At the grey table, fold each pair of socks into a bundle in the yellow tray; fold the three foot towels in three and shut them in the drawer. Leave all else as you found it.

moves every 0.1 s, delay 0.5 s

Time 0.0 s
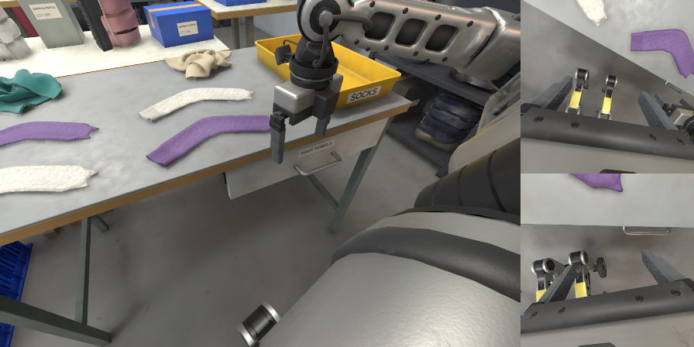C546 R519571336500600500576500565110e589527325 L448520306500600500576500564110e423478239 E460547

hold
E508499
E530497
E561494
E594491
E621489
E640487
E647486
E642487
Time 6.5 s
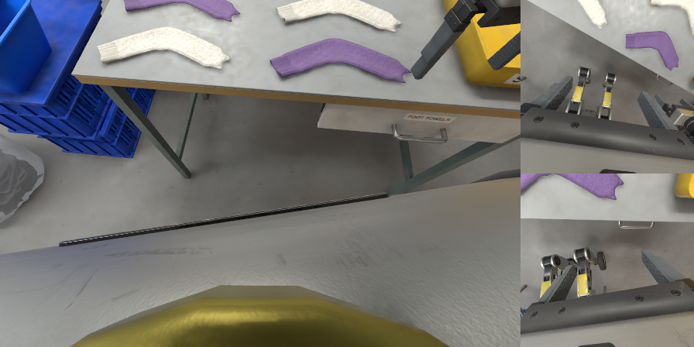C568 R571564317500600500599500515110e625522270 L494513328500600500599500515110e439473284 E491569

hold
B508500500
B522500500
B537500500
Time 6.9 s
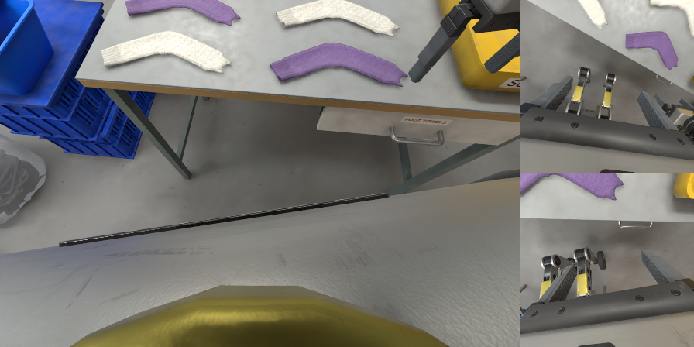C568 R571565317500600500599500515110e625521270 L494514328500600500599500515110e438472284 E491569

B548500500
B554500499
B554500499
B548500500
B538500500
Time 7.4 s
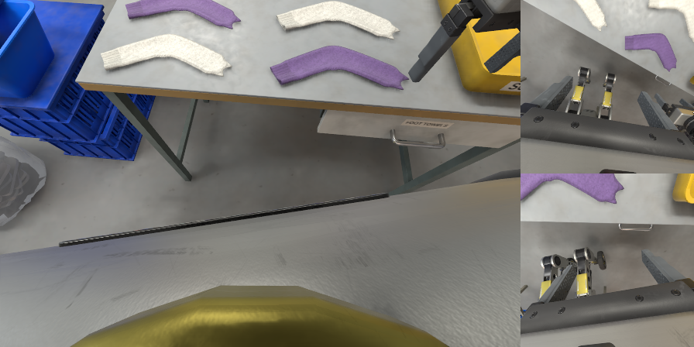C568 R571564317500600501599500515110e625521273 L494514328500600500599500515110e438472287 E491569

B523500500
B509500498
B505500487
B511500469
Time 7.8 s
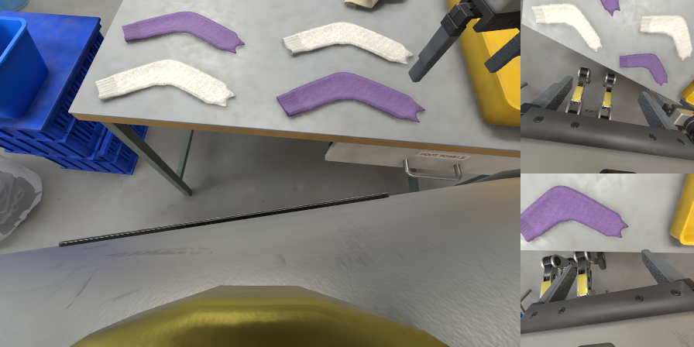C568 R571565316500600500599500515110e625521272 L494514328500600500599500515110e438472286 E491569

R501500501 L501501502 B519499453
L501501502 B524499443
R501500500 B525499442
B523499448
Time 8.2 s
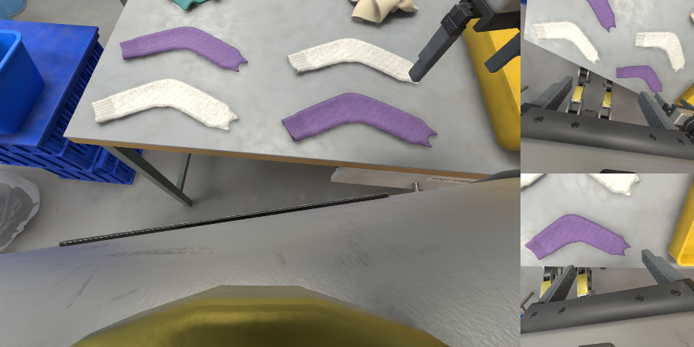C568 R571564317500600500599500515110e626521269 L494514328500600500599500515110e439472285 E491569

B517499461
B509500479
hold
R499499500
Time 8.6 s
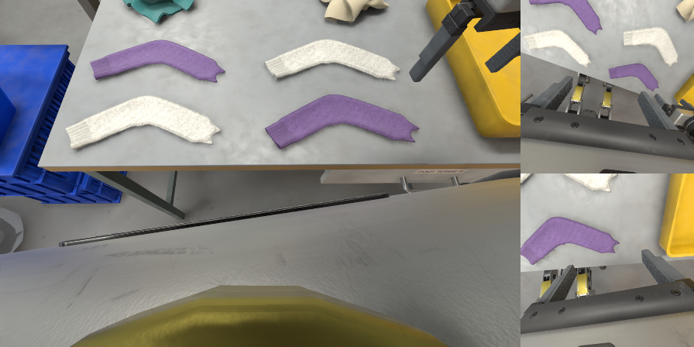C568 R571564317500600500599500515110e626521269 L495514328500600500599500515110e440472287 E491569

R499500500 L499500500
hold
hold
hold
